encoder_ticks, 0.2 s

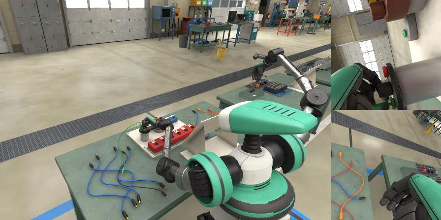R joints -4 127 34 68 106 -81 21, 517 -496 462, 1 0 -100, 92 -39 1, 27, tips 15 26 124, 21 68 126, 4 68 125, -12 69 122, -28 71 109. L joints 63 6 -39 60 -31 -69 1, 749 216 116, 28 85 -46, -96 26 -10, 0, tips 11 -34 107, 20 -55 108, 7 -45 63, -10 -43 56, -22 -41 51. Torso joints 206. Base. Camera -367 608 917, 78 -40 -48, -44 -90 4
2003,3488,2438,2819,3253,1123,2287,27,15,26,124,21,68,126,4,68,125,-12,69,122,-28,71,109,2763,2120,1604,2736,1698,1262,2055,0,11,-34,107,20,-55,108,7,-45,63,-10,-43,56,-22,-41,51,206,0,0,2048

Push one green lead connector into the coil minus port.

1998,3492,2440,2813,3256,1124,2286,28,15,26,124,21,68,126,4,68,125,-12,70,122,-27,71,109,2756,2124,1602,2732,1702,1273,2057,0,16,-49,98,22,-39,98,7,-45,62,-10,-43,55,-22,-41,51,205,0,0,2048
